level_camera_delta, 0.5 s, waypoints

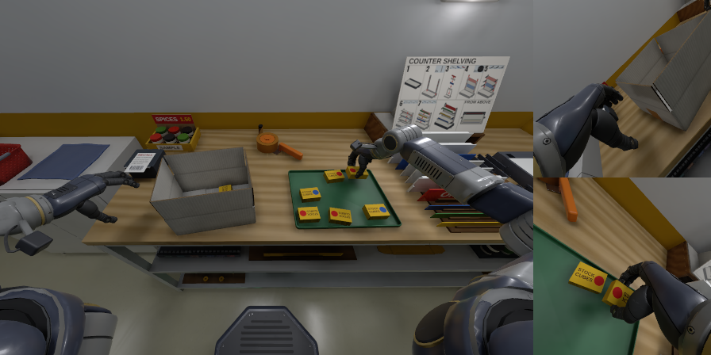R 350 503 498, 0 100 -9, -1 9 100, 43, tips 15 18 124, 23 76 125, 7 76 125, -9 41 58, -21 40 53. L -380 389 271, 13 93 35, -32 38 -87, 84, tips 15 3 125, 21 -96 125, 4 -96 126, -13 -97 122, -28 -97 106. Base. Head 0 47. Camera 567, 0 74 67, 100 0 0

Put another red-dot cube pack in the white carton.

R392412479500460500485t501511498i499494499m500494498r500500499l500501498 L499500500500499500499t500500500i500501500m500500500r500500500l500500500 B500499500 E502501
